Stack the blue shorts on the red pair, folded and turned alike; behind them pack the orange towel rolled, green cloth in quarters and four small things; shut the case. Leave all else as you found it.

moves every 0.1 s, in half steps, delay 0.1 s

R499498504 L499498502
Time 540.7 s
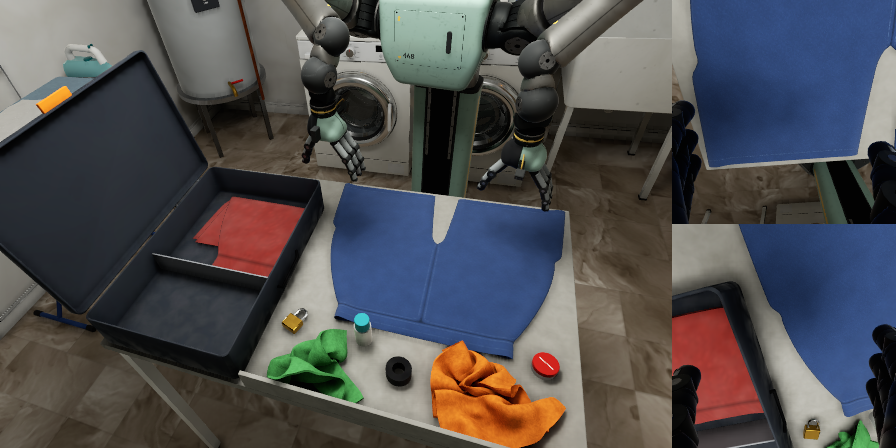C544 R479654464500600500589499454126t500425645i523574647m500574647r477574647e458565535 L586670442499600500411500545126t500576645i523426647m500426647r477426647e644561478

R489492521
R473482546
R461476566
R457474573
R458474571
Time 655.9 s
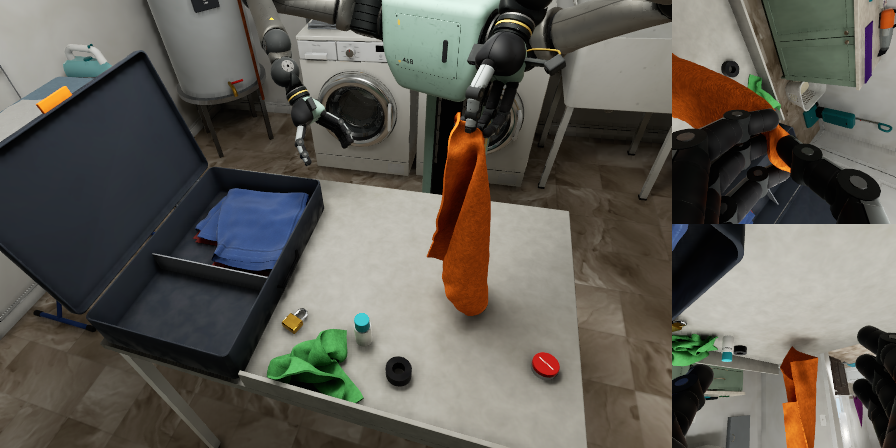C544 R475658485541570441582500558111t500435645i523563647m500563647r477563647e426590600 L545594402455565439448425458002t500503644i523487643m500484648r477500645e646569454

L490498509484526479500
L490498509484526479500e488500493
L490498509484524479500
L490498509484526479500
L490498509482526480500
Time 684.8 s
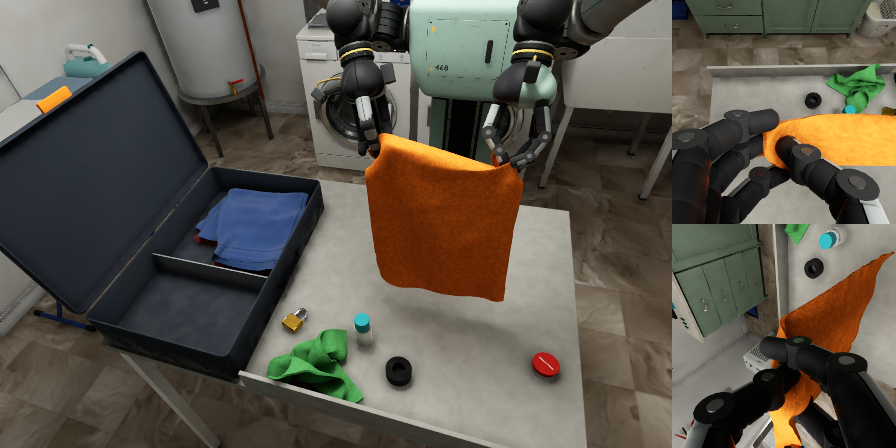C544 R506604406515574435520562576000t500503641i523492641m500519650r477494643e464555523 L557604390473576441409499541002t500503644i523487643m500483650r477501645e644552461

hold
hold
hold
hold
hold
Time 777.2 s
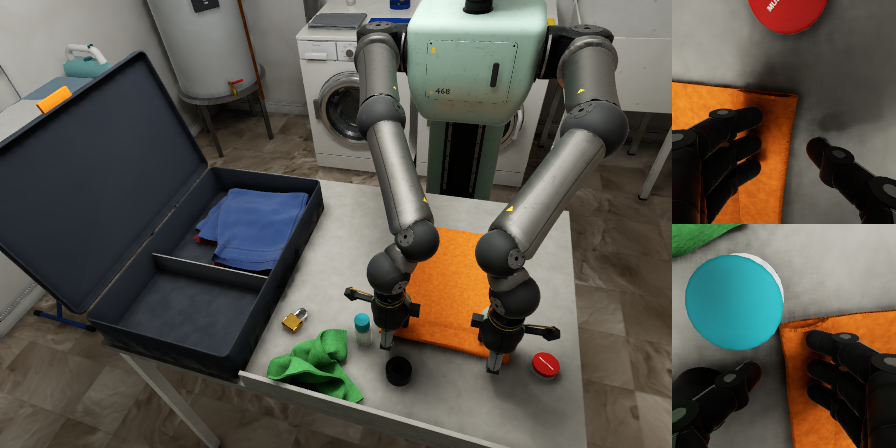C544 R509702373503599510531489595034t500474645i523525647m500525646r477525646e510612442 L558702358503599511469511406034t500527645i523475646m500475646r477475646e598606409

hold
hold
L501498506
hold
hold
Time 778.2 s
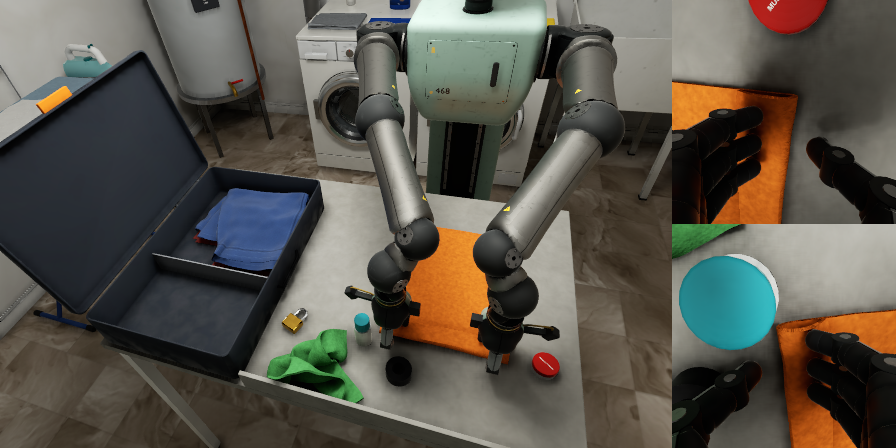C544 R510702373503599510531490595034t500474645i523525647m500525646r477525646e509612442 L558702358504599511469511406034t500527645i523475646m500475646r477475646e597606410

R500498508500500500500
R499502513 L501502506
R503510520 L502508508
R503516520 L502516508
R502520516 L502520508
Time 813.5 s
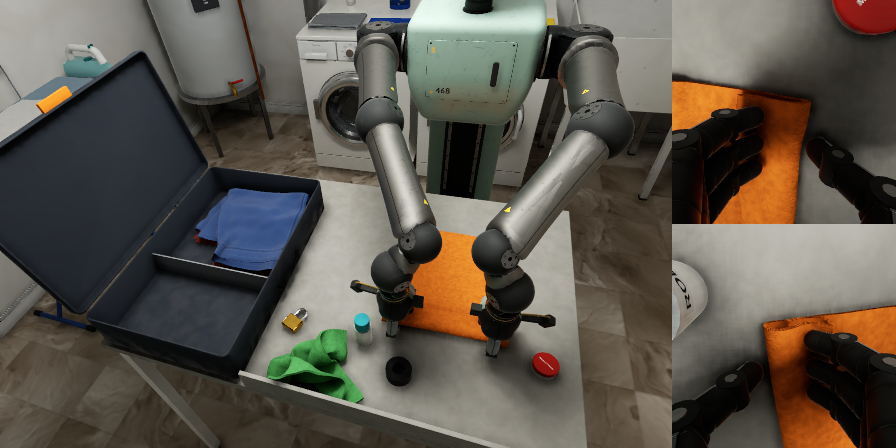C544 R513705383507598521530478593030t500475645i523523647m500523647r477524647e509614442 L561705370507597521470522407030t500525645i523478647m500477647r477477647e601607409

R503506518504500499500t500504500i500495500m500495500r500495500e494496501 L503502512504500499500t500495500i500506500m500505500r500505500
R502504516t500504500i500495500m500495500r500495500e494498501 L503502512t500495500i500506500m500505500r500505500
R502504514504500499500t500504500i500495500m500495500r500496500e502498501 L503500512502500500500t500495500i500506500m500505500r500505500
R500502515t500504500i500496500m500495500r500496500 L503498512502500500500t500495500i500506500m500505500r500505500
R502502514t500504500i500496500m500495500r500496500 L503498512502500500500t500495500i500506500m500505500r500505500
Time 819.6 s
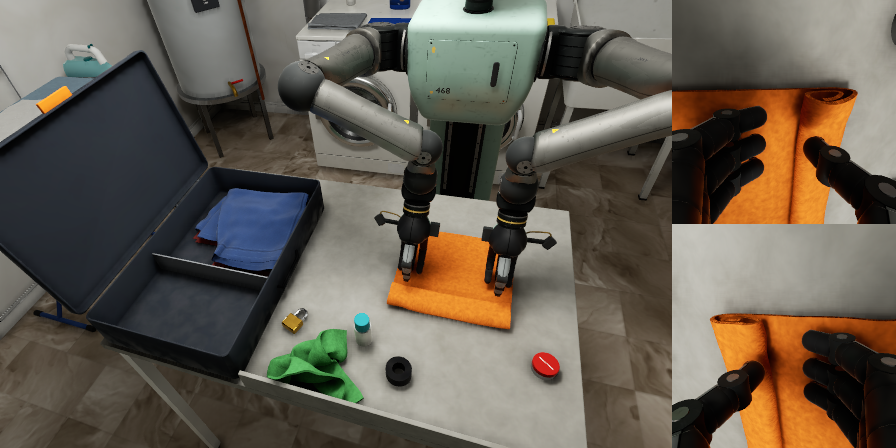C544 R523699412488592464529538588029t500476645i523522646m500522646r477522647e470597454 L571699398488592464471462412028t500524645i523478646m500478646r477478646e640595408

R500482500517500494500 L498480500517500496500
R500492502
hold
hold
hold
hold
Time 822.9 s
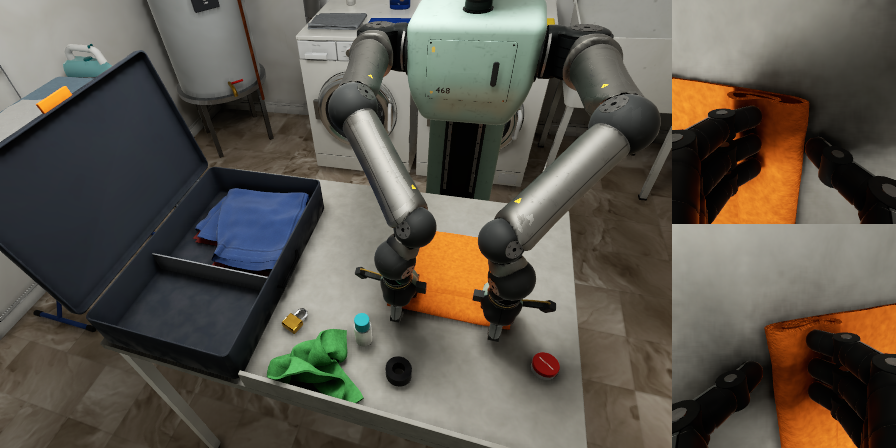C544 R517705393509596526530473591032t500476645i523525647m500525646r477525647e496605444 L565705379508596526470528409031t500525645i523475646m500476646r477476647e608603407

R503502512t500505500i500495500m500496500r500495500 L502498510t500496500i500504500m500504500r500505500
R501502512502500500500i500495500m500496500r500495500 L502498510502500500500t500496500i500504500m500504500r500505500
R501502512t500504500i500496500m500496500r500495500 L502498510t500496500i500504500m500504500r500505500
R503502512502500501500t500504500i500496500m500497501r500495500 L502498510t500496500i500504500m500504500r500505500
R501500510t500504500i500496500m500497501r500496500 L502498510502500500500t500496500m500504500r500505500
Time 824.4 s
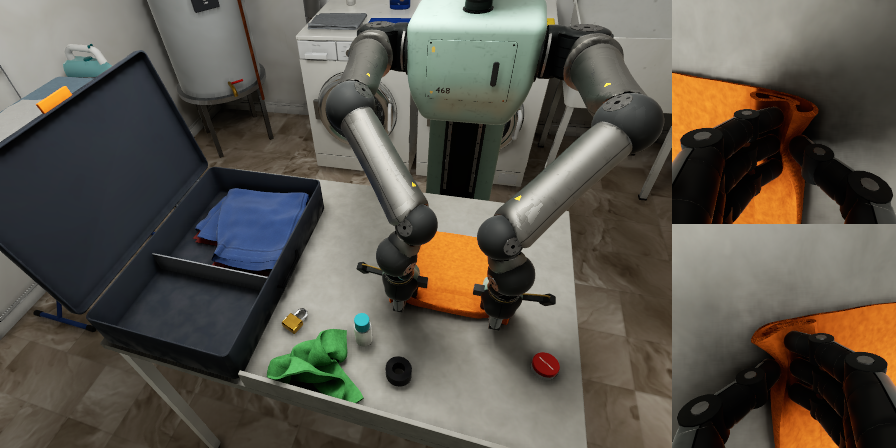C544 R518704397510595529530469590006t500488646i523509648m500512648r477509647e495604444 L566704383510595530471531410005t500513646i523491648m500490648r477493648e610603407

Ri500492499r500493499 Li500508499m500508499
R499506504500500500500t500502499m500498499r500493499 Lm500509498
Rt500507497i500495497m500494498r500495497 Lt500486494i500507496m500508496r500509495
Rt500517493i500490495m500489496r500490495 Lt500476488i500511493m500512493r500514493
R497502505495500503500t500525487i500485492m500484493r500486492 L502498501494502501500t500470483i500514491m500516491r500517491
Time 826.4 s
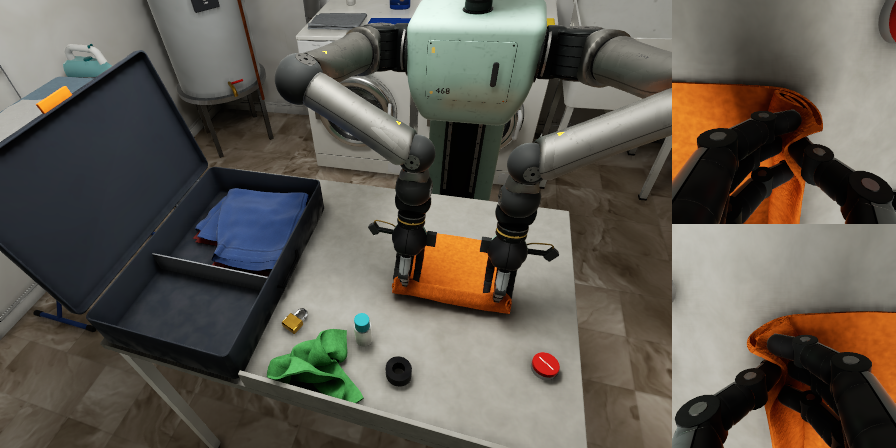C544 R520697405491596473530529591003t500489645i523497644m500510647r477500645e470593456 L568696391491596473470472409002t500512645i523503644m500492647r477503645e640593408

R505502528477500508500 L508502525477500508500
R505506528475502508500 L509504527477500508500
R507508527475500508500e528504482 L509508527477500508500e481508497
R509510527477500508500 L509510527475500506500e471510493
R506510525479500507500 L508510525479498505500
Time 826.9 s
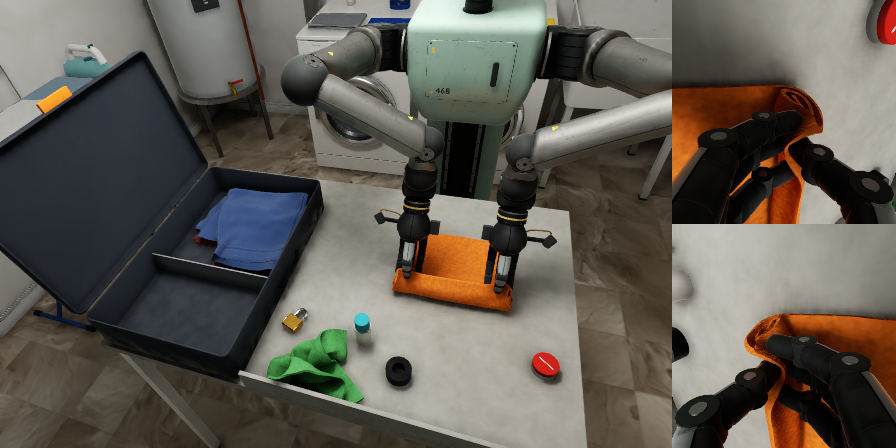C544 R522698411485586452527550582003t500489645i523497643m500509647r477500644e474593453 L570697397484587453473450418002t500512645i523504643m500492647r477503645e639595408

R505516528481500507500 L509514527481500505500
R506518525485500506500 L508518523483500504500
R506518523486502503500e556516477 L508520523487500505500
R504514517488502503500e551506483 L504514517491500504500
L502506510494500501500i500506497
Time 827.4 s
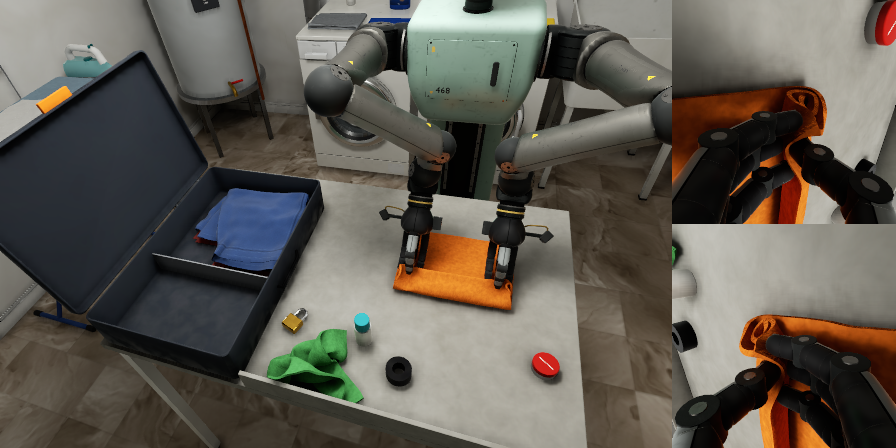C544 R524702417480577439524564573003t500489645i523497643m500509647r477500644e486597447 L572701402480577439476436427002t500512645i523504643m500492647r477503645e630601406

R499500504
R497500503500500500500
hold
hold
hold
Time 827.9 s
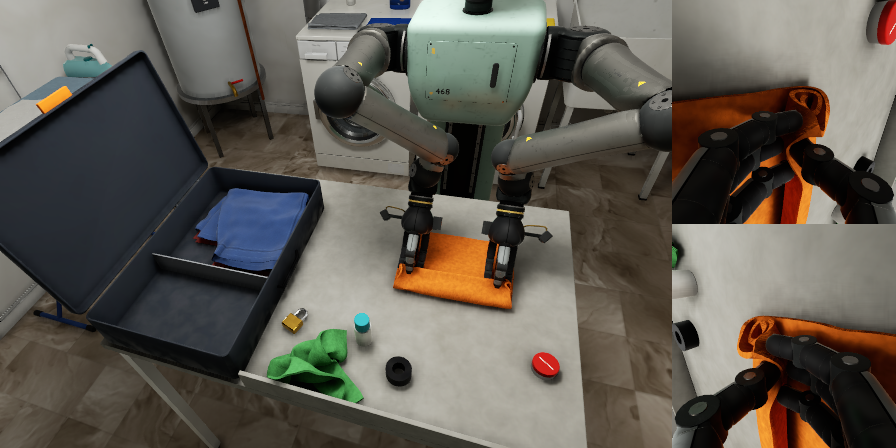C544 R524703417480575437523566571003t500489645i523497643m500509647r477500644e490597446 L572702403479575437476434429002t500512645i523504643m500492647r477503645e627602406

R500498502502500500500t500521488i500497498m500487495r500494497 L501498504502498500500t500476487i500503498m500514494r500507496
R499496502504500499500t500508494i500509501m500498497r500506500 L501496504504500499500t500490494i500491501m500502497r500493500
R499494504506500499500t500492499i500516502m500510500r500519502 L500494502506500499500t500507499i500477503m500489499r500479501
R501494504508500498500t500486500i500521502m500514500 L501494504507500496500t500513500i500479503m500485500r500475502
R501494506509500496500t500483501i500522502m500515500r500521501 L500494506509500496500t500516501i500480502m500484500r500477501
R502496510511500495500t500489502m500509501r500512501 L501494510512500497500t500511501i500488501m500490501r500487501
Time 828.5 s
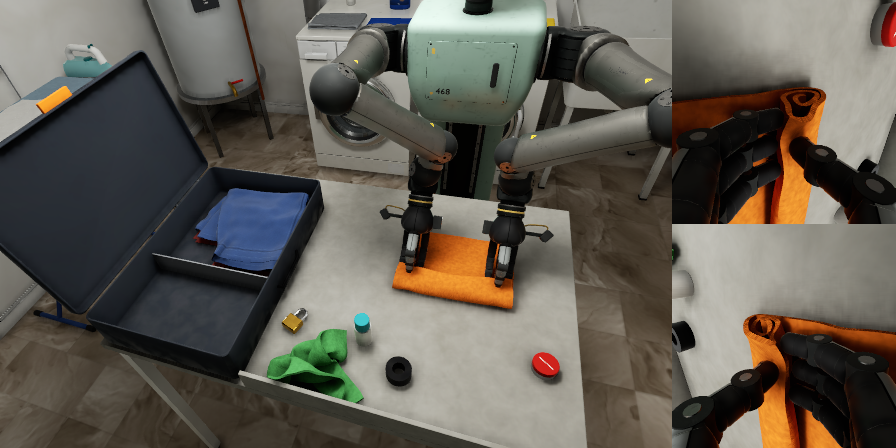C544 R524702418480578440524563574014t500484644i523510645m500516646r477513646e487596447 L573702403481578440476437426013t500516644i523487646m500485646r477487646e630601406

R504498515513500495500i500508501m500503500r500506500 L502496514514500497500t500505500m500496500r500495500
R507496519515500496500t500499500 L505496519515500494500i500497500
R508496523515500496500m500499500 L506496523515500494500r500501500
R506494525517500494500 L507494527515500496500e511484503
R506490523519502493500 L506488523519500495500
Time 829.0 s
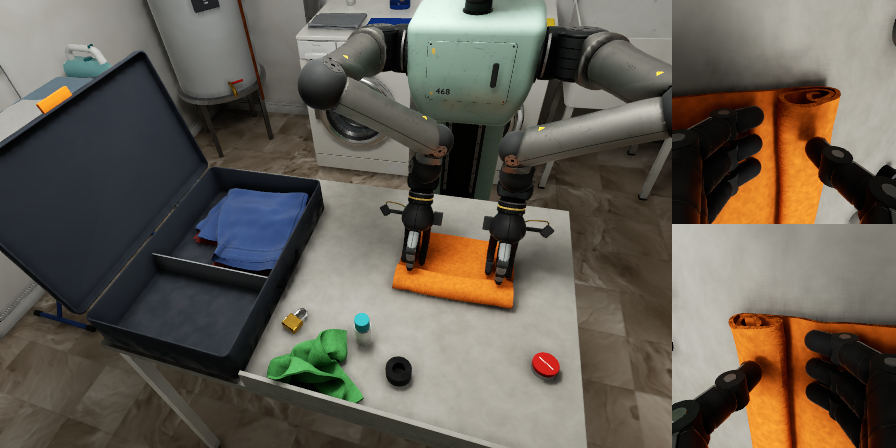C544 R526701422484585451526552581033t500474645i523524646m500524646r477524646e481594450 L574701407484586451473448419032t500526645i523476646m500476646r477475647e634598406

R504482517523500492500 L504482517525500492500
R504476509527500491500 L502476510529500491500
R500474502529500491500 L500474502527500491500
R500482500519500493500 L498482500517500494500
hold
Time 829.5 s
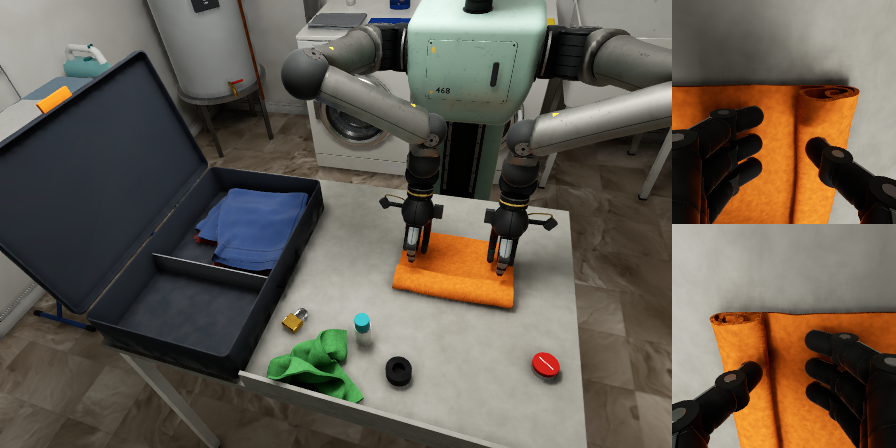C544 R527697425490595471529531590032t500474645i523524646m500524647r477524646e473590455 L575697411490595471470469410032t500526645i523476646m500476646r477476647e641592408

L500498502502500500500
hold
hold
hold
hold
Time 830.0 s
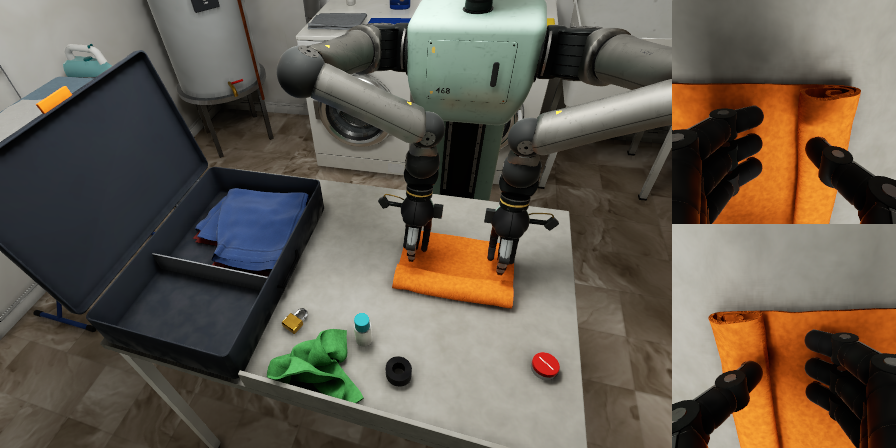C544 R527696425492596474530528591032t500474645i523524646m500524647r477524646e471590456 L575696411491596474470473409032t500526645i523476646m500476646r477476647e642591409

R496500491504500499500t500496500i500504500m500504500r500504500 L496498491504500499500t500504500i500496500m500496500r500496500
R492498477510500498500t500495500m500505500r500505500 L493498479510500498500t500505500i500495500m500495500r500495500
R491498471514500497500i500504500 L491498471513500495500m500496500
R491500473514500497500 L491500471513500495500
R491500473513500495500 L489500474514500497500
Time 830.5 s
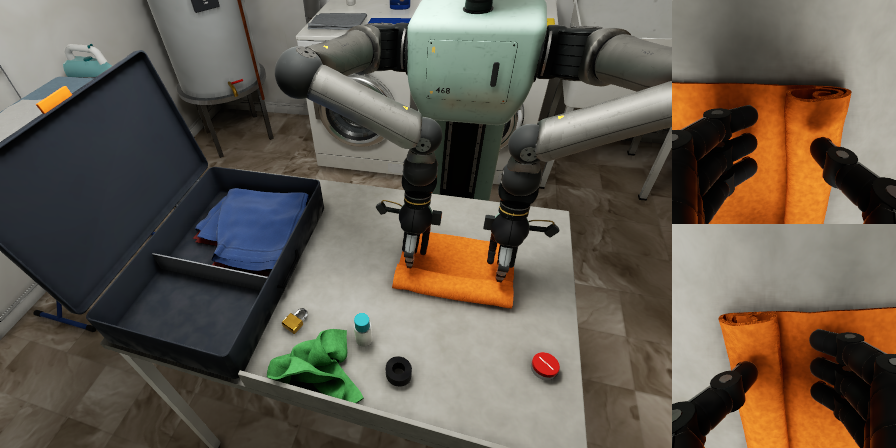C544 R525696420493598481530520593040t500470645i523528647m500528647r477528646e470590456 L573696406494598481469480407041t500530645i523471646m500471647r477472647e642592409

R491500473513500495500 L489500474514500497500
R489500474515500496500 L491500473515500494500
R489500474515500496500 L491500473515500494500
R491502473517500494500e511502493 L491502473517498496500
R491504473519500493500 L491502473519500495500
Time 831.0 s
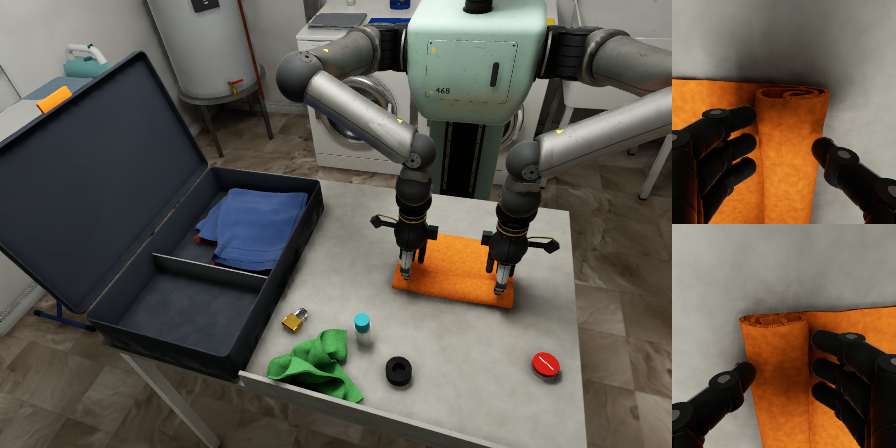C544 R523697413498600495531505595042t500469645i523529647m500529647r477529646e470592455 L571696399498600495469495405042t500531645i523471646m500471647r477471647e639593408

R491504473521500493500 L491504473521500493500
R489506474525500492500 L491506473525500492500
R491508480527500491500 L493510479527500491500e434512494
R494510485527500491500 L494512483527500491500
R498516492521500495500 L496514493521500493500
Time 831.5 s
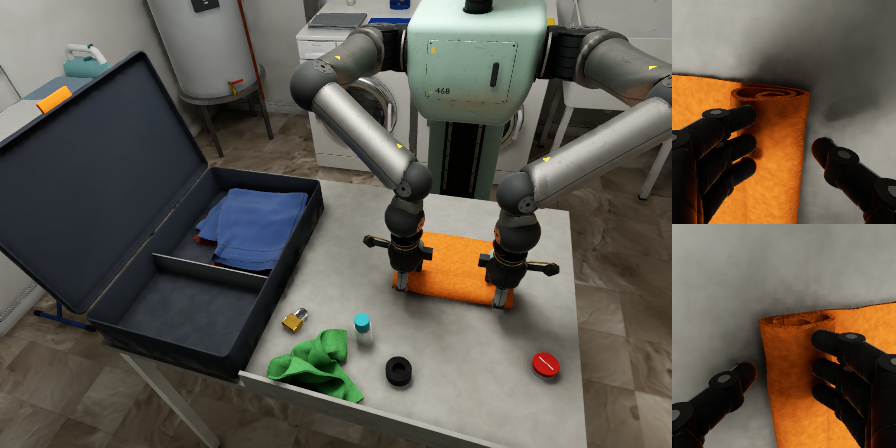C544 R521699406506598518530481593042t500469645i523529647m500529647r477529646e477595451 L569699392506598518469519407042t500531645i523471646m500471647r477471647e628595406

R500522498514500497500 L498520500513500495500
R501524504508500498500 L501524504508500498500
R501524506504500499500 L501524506504500499500
R501516504 L501516506
hold
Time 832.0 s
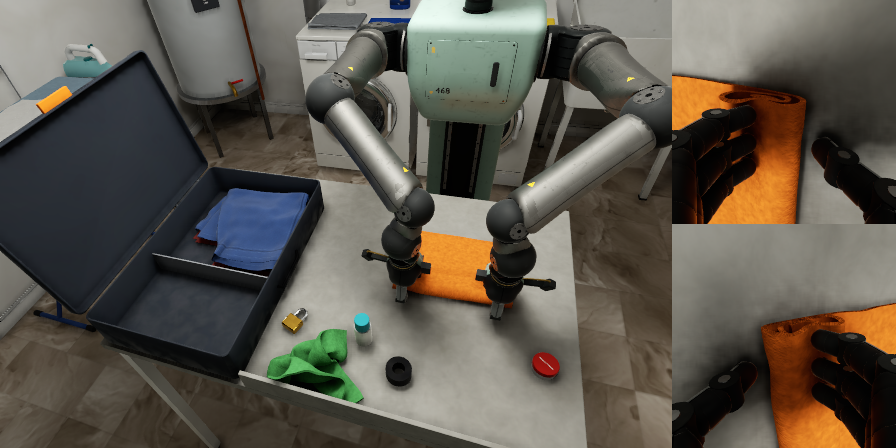C544 R521704406509596528529471591041t500470644i523529646m500529647r477529646e485601447 L569705392509596528470530409041t500530645i523471646m500471647r477471647e619600406

Rr500500501
Rt500498501
R500506506t500500501i500498500m500498500r500499500 Lt500499500i500501500m500502500r500502500
R500506508502500500500t500503501i500495500m500495500r500495500 L501500504t500496500i500505500m500505500r500505500
R502506510t500504501r500495500 L502500508502500500500
R503506512i500495500m500495500r500495500 L502498508t500496500i500505500m500505500r500505500
R503504512502500500500t500504500i500495500m500495500r500495500 L502498508t500496500i500505500m500505500r500505500
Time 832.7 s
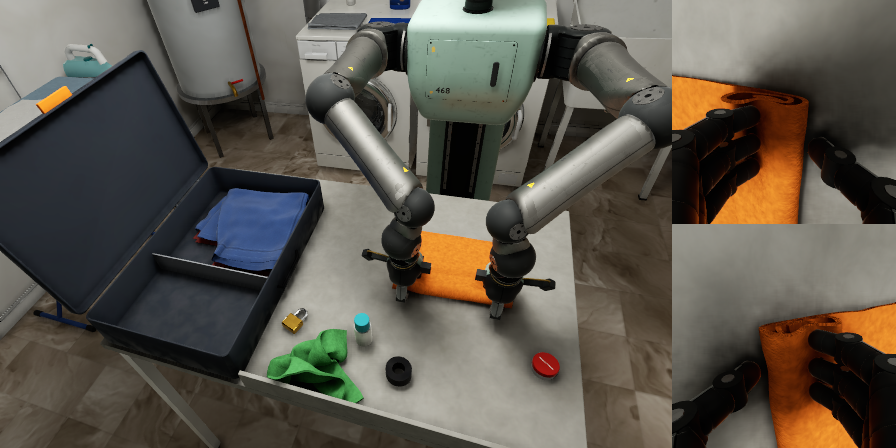C544 R521704406509596528529471591035t500473645i523526646m500526647r477526647e485601447 L569705393509595529470530410034t500527644i523474646m500475647r477475647e619601406

R501502512t500505500i500495500m500495500r500495500 L502498508t500496500i500505500m500505500r500505500
R503502512502500500500t500505500i500495500m500495500r500495500 L502498508502500500500t500496500i500505500m500505500r500505500
R502502510t500505500i500496500m500495500r500495500 L502496508t500496500i500505500m500505500r500505500
R502502510502500500500t500505500i500496500m500496500r500496500 L502498508t500496500i500505500m500505500r500505500
R502500510t500505500i500496500m500496500r500496500 L502498508t500496500i500505500m500505500r500505500
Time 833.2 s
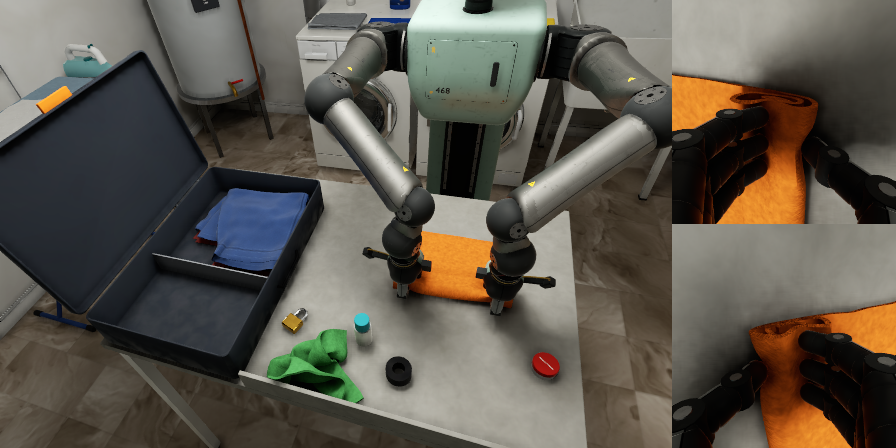C544 R521704408510595530529469590023t500479645i523519646m500519646r477518646e484601447 L569704394510595530470531410023t500522644i523480646m500481647r477481647e620600406

R502500510t500505500m500495500r500496500 L502498508502500500500t500496500i500505500m500505500r500505500
R502500510t500505500i500496501r500496501 L502496508t500496500i500505500m500505500r500506500
R502502510502500500500t500506500m500495500r500496501 L502498508t500496500i500505500m500506500r500506500
R501502510t500502499i500496500m500494499r500496500 L502498508501498498500t500496500i500505500m500506499r500506499
R501502512t500501499i500494500m500494500r500495500 L504498507t500495500i500505500m500507499r500507499
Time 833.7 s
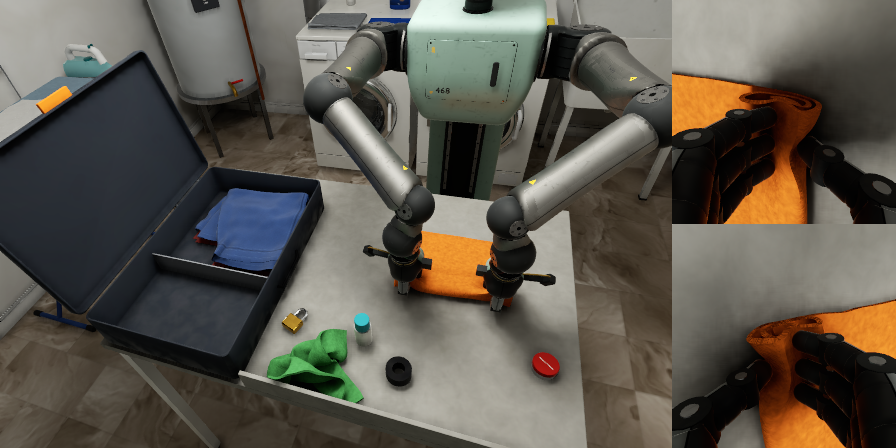C544 R522704410510595531529467590016t500482646i523515647m500516647r477514647e484601447 L570704396510595531470532410015t500519645i523486647m500486648r477487647e621600406

R501502510m500494500r500494500 L504498507t500500499i500506500m500508499r500507499
R502502508i500495500m500494499 L501498506t500500499i500506500
Rt500502499i500494499m500493499r500494499 Li500507499m500508498r500507499
R500504506i500493499m500492499r500493499 Lt500499500i500507499m500508499r500507499
Rt500502499 Lt500499500i500507499m500508499
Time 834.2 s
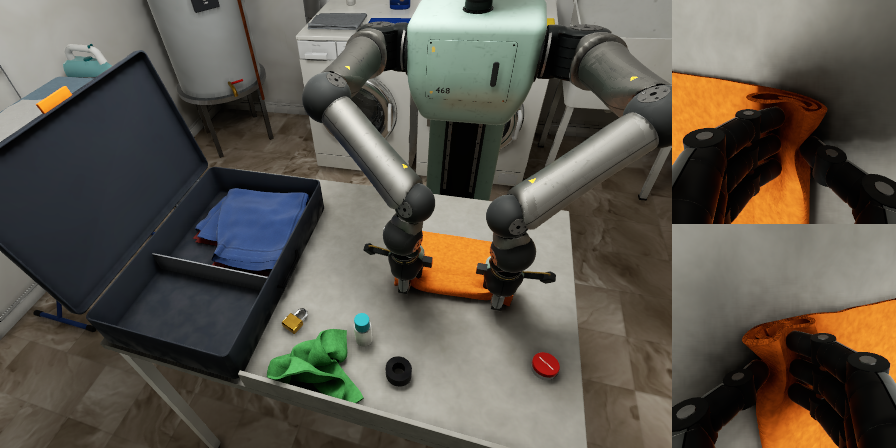C544 R522703411510595531529467590015t500479646i523510647m500511648r477509647e483601448 L570703397510594531471533410013t500522645i523492648m500490648r477493647e621600406

Ri500493499m500497499r500494499 Li500507499m500508499r500507499
Rt500502499i500493499r500493499 Lt500493498i500505498m500507497r500505498
Ri500493499 Lt500482493i500509495m500511494r500510495
R499498504491500504500t500503499i500497499m500497499r500497499 L500496502491500504500t500472488i500514493m500516492r500514493
R500492506481500507500t500513495i500493496m500492497r500493496 L501488504481502507500t500471487i500514493m500517491r500515492
R500488508477502508500t500523491i500488494m500487495r500488494 L504484507477500508500t500474488
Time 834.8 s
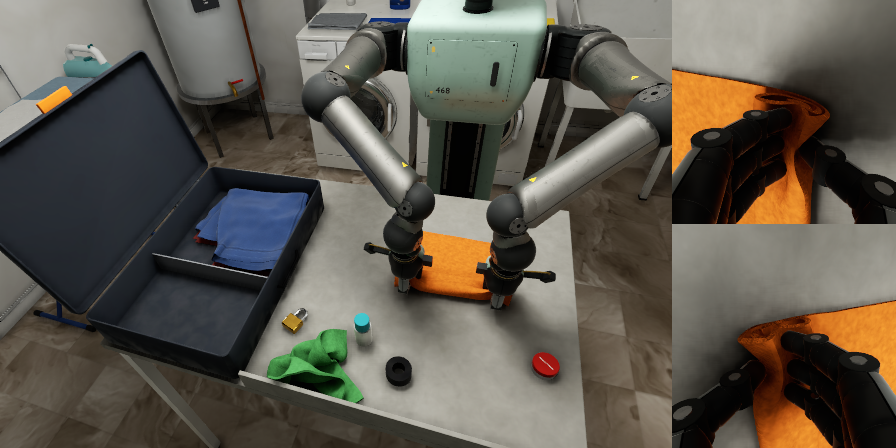C544 R522703411509595529529470591015t500477646i523507648m500510647r477506648e482600448 L570703397509595529471531409009t500519644i523497646m500493648r477497647e622600406

R501486510475502508500t500528487i500485492m500484493r500485492 L502484510475500508500
R502486510475500508500i500488494 L504484509475500506500
R502486510475500506500 L502484510475500508500
R501486512475500506500i500490495 L502486510475500508500
R503488514475500508500 L505488511477500508500
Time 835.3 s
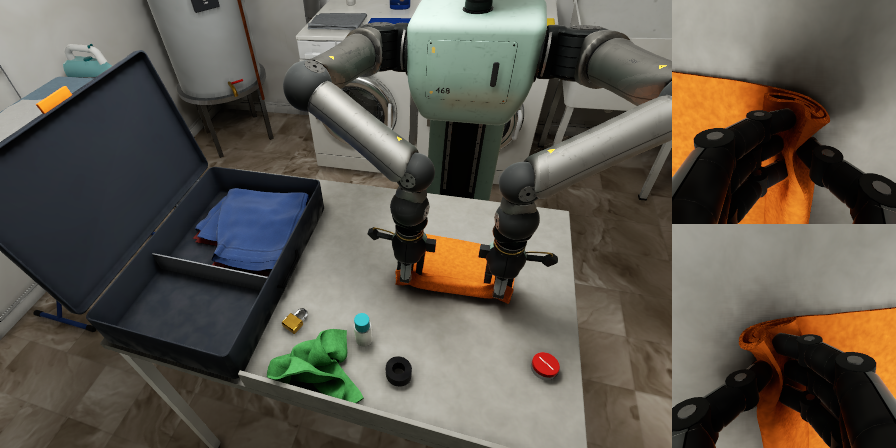C544 R523700412502600508531492595007t500482644i523501645m500507646r477501645e473595453 L570699398502600508469508405008t500518644i523499646m500493648r477499646e634595407

R503490514477500508500 L506490515477500508500
R504490515477500508500 L506490517475500508500e518490506
R505490519477500508500 L505490519475500508500e512490505
R504492522475500506500 L507490521475500508500e512490505
R504494524475500506500 L507494521477500506500e509496502
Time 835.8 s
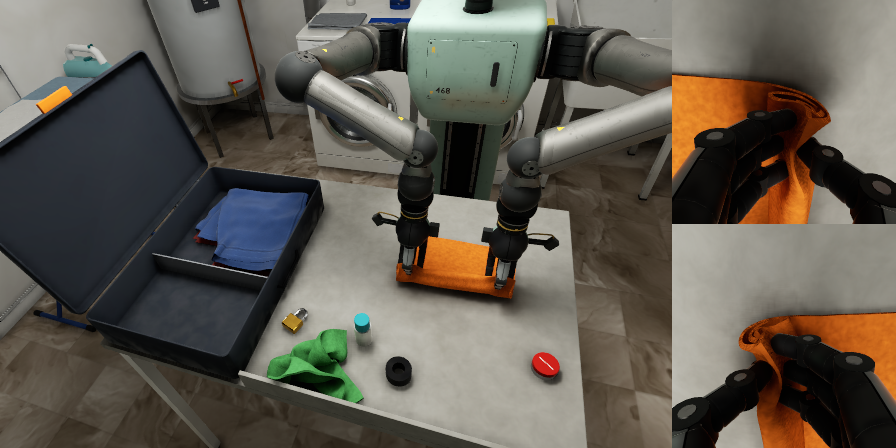C544 R524697415495599486530515594007t500482644i523500644m500506646r477500645e470592456 L571697401495599485469485406008t500518644i523500645m500493648r477499646e641592408

R506494523477502508500 L507496521477500506500
R505496521477502508500e520490491 L507498521475498508500
R505500519477500508500 L507500521475498508500
R505504521477500508500r500490495 L507502521477500506500
R504506522475500508500 L507504521477500506500
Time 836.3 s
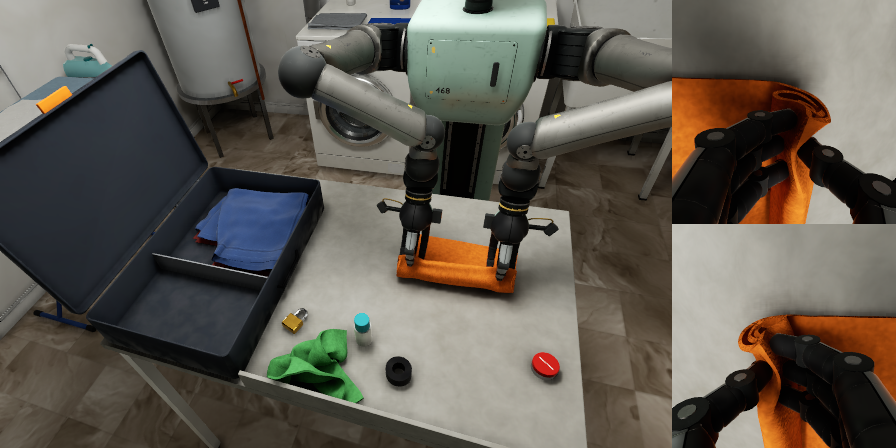C544 R525696420489593464529538588006t500482644i523499644m500506646r477500645e473589455 L573696406488593464472462412007t500518644i523500645m500493647r477499646e640592408

R506508523475500508500 L505508521475500508500
R506510523477500508500e571498471 L507510521477500508500
R506512523481500507500e580494473 L508512523481500505500e430510493
R505514521485500506500e578500476 L508516523483500504500e417506499
R503518520487502505500e573510479 L505518521486500503500e416510501
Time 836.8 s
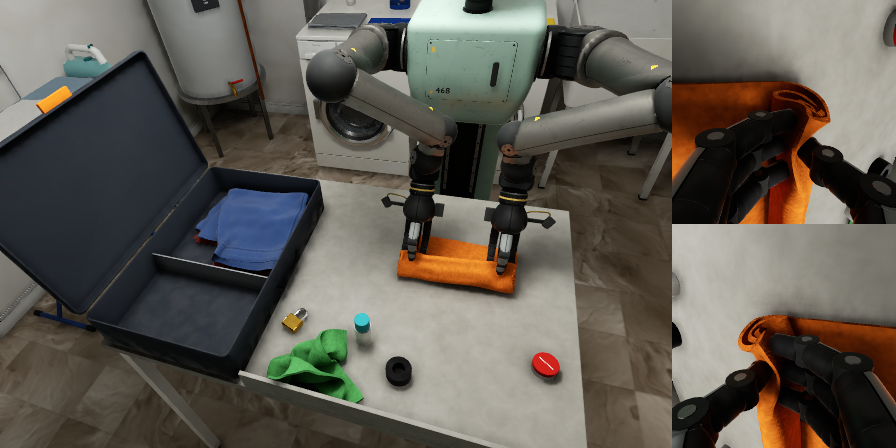C544 R527698425483582446525557578006t500482644i523499644m500506645r477499644e489590448 L575698411483583446474444421007t500518644i523501645m500493647r477500646e628595406

R501518518490502502500e568514484 L504518517490500502500e425512507
R502512514494500501500 L503512512494500501500e452508504
hold
hold
hold
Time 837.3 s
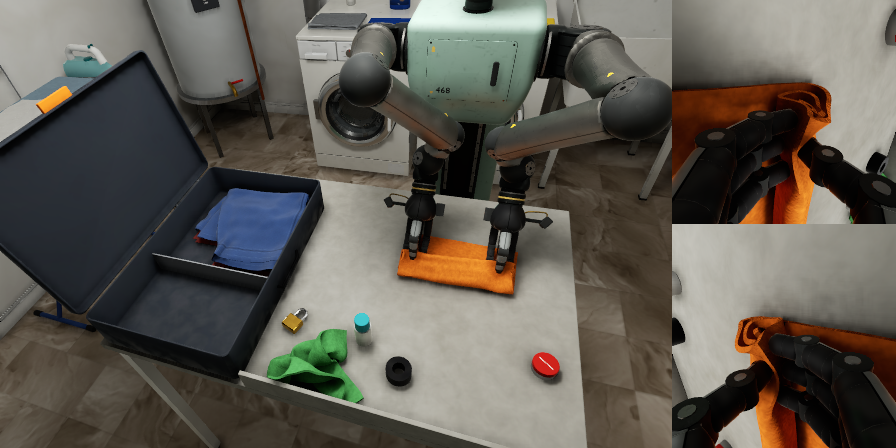C544 R528702428481578440524563574006t500482644i523498644m500506645r477499644e503591444 L576702414480578441475437426007t500518644i523501645m500493647r477500645e611596407

R499500502502502500500i500493497m500488495r500492496e493492504 L502498501502498500500i500509495r500511494e510492498
R500498502504502499500t500517492i500501499m500495497r500500498e489482505 L502496501504498499500t500483492i500501498m500508495r500502497e516482500
R499494502506500499500t500502498i500516502m500509500r500515501e479482507 L501494504506500499500t500497498i500485501m500493499r500486501
R499494504508500498500t500492500i500524502m500516501r500522502e467484508 L501494504508500498500t500508500i500478501m500486499r500479501
R502496508512500497500t500489501i500522502m500519501r500519502 L502494508510500498500t500511501i500481501m500483499r500482500
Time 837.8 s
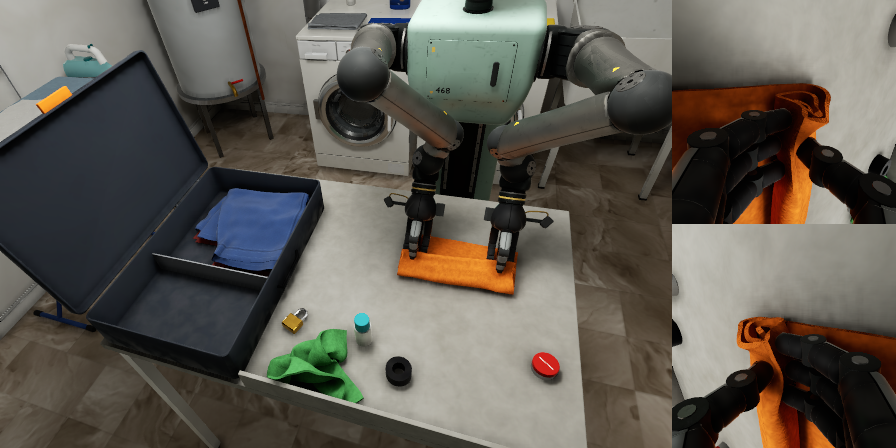C544 R528701428481579442524561576010t500483643i523507645m500511646r477507645e502589445 L576701414481580443475440424011t500518644i523493645m500489647r477492646e613594408

R504496509513500495500t500487502i500518501m500516501r500518501 L502494510512500497500t500512502i500481501m500483500r500481500
R503496514513500495500t500493501i500508500m500508500r500509500 L502496516513500495500t500507501i500490501m500491500r500490500
R505496519515500494500t500497500i500503500m500502500 L503498520515500494500t500502500i500495500m500497500r500495500
R506496523515500494500m500499500r500501500 L504496524515500496500m500501500
R508496525515500494500t500501500 L506494525517500496500i500501500r500501500
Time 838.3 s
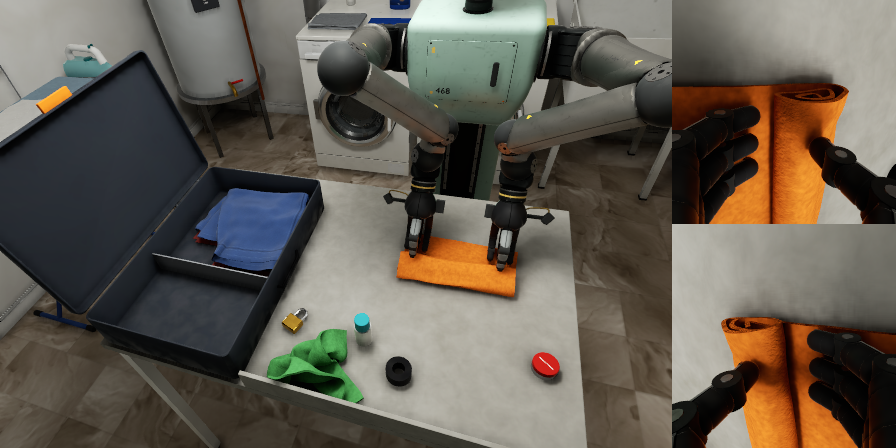C544 R529701432485587453527549583038t500472645i523526646m500527647r477526646e493586448 L577701417485587453473450417038t500528645i523473646m500473646r477473646e623591407

R508490523519500495500 L508488523519500493500
R506482517525500494500 L504482517523500492500
R502476510527500491500 L501476510527500491500
R500474502527500491500 L499472502529500491500
R500482500519500493500 L499482502519500495500e531484509
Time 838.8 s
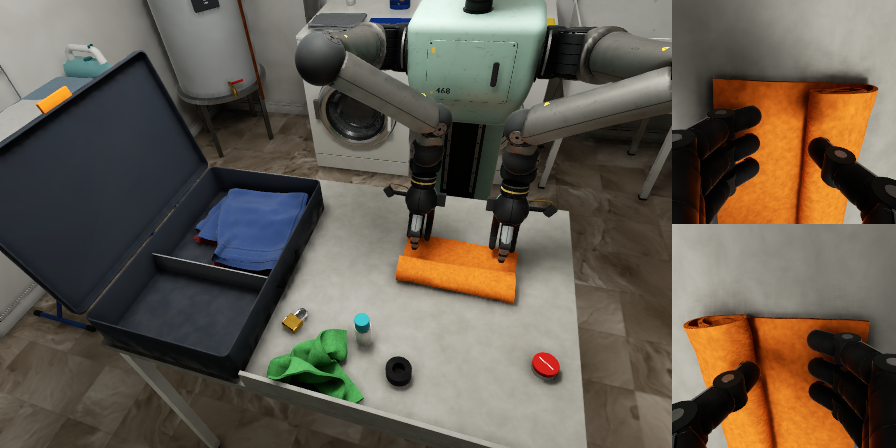C544 R530697436490595472529530591036t500472645i523526646m500526647r477526646e482583453 L578697422491596472470471409036t500528645i523474647m500474646r477474646e634587409

hold
hold
hold
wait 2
R496498491502500500500t500496500i500504500m500503500r500503500 L498498490504500499500t500504500i500496500m500496500r500496500
R493498479506500499500t500493500i500507500m500507500r500507500 L493498479506500499500t500507500i500492500m500493500r500493500
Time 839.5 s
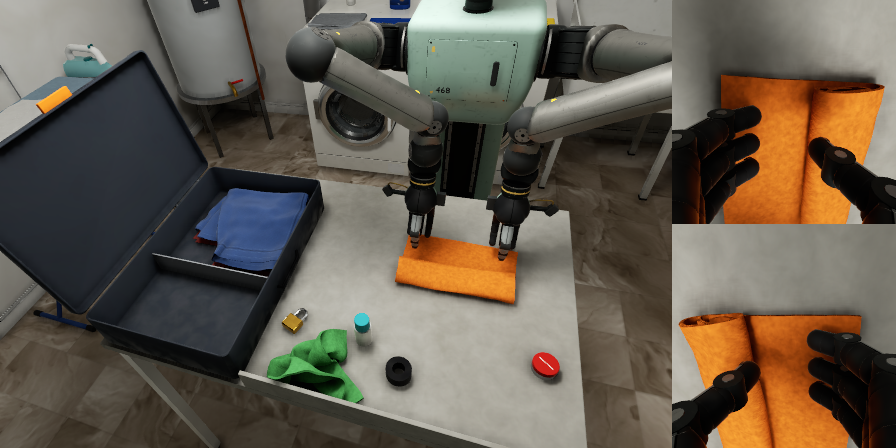C544 R530696436493597478530524592036t500473645i523526646m500526647r477526646e477581455 L578695422492597477470476408036t500528645i523474647m500474646r477474646e638584410

R491500473507500496500t500492500i500507500m500507500r500507500 L491498473508500498500t500507500m500493500r500493500
R491500473507500496500i500505500 L491498473508500498500
R491498473508500498500m500503500e493500504 L492498475508500498500
R493498473508500498500e499498502 L492500475508500498500
R493500473508500498500r500501500 L494500475507500496500
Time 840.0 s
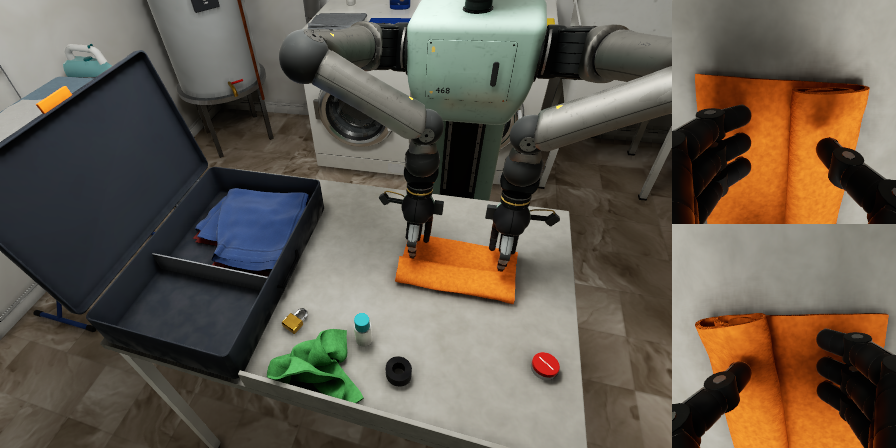C544 R528696429495599484530517594050t500465645i523533646m500533647r477533646e474582456 L576695415494599484469483406050t500535645i523467647m500467646r477467646e641585410

R493500473507502496500 L494500475507500496500
R491500473509502496500 L492500475510500498500
R491500473510500498500 L492500475510500498500
R491500473510500498500 L492500475509500496500
R493502473512500497500 L492502475511500495500
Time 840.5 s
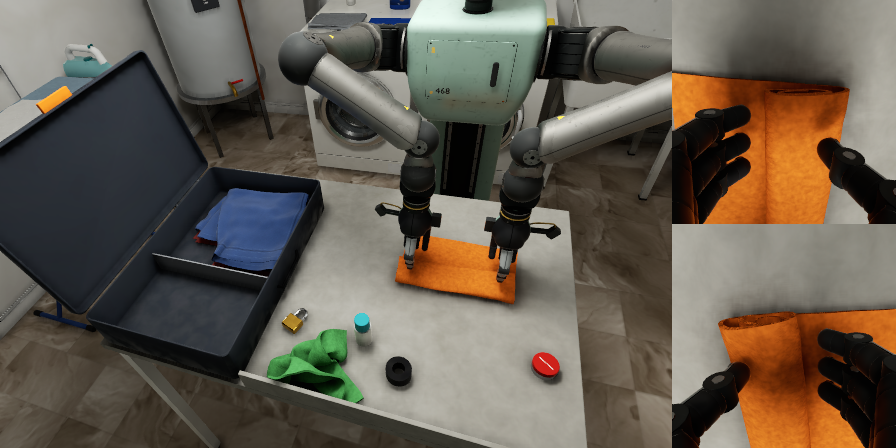C544 R526696421498600493531508595052t500465645i523534646m500534647r477534646e473583456 L574696408497600493469492405051t500535645i523466647m500466646r477467646e640586410

R492504475512500497500 L492502475512500497500e479500497
R491504473511500495500 L493502473514500497500e476504496
R491504473515500494500 L493502473515500494500e474508494
R491506473517500494500 L492506475517498494500e467514492
R492508477521500495500 L493510479521500493500e459516492
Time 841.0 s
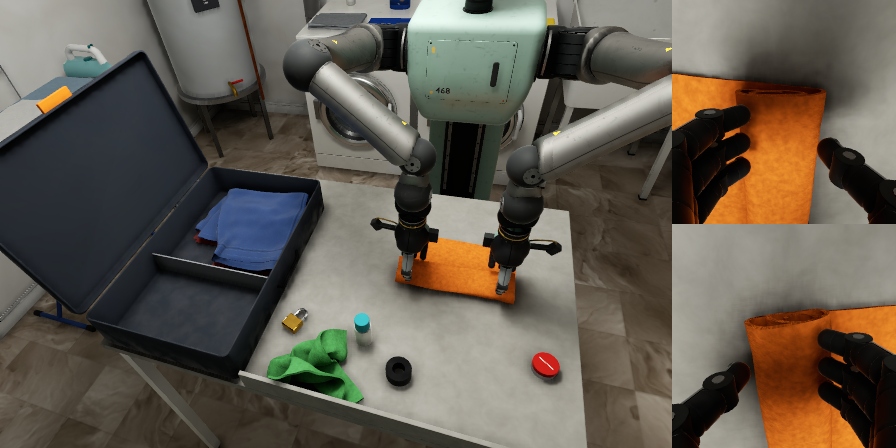C544 R524697414502600505531495595052t500465645i523534646m500534647r477534646e476587454 L572697400502600505469506405051t500535645i523466647m500466646r477467646e634587409

R495512479523500492500 L495514481523500492500
R497520488519500493500 L497520488519500495500
R498522499512500497500 L498522499514500497500
R501524506508500498500 L501524504
R501524506 L501524506503500497500
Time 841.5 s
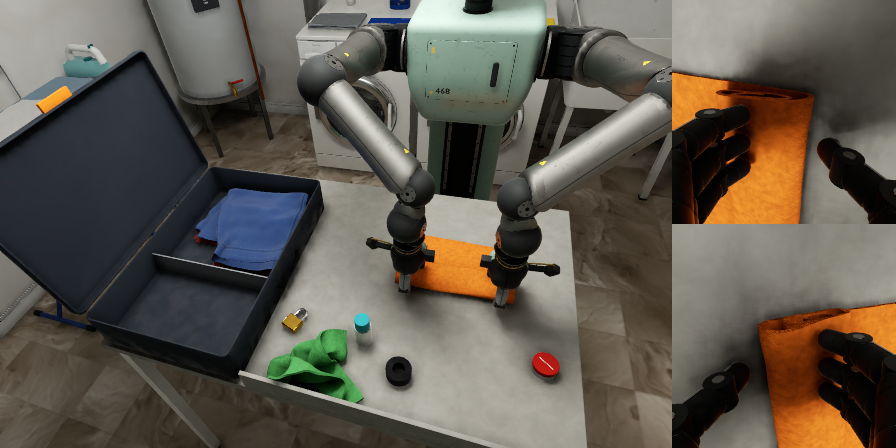C544 R523702410507597522530477592052t500465645i523534646m500534647r477534646e482593449 L571702396507597523470524408051t500535645i523466647m500466646r477467646e625592407

R501516504502500500500 L501514504
hold
hold
R502508508t500501501i500498500m500498500r500499500 L501502506t500499500i500501500m500501500r500501500
R502508510t500504501i500495500m500495500r500495500 L502502508t500496500i500505500m500505500r500504500
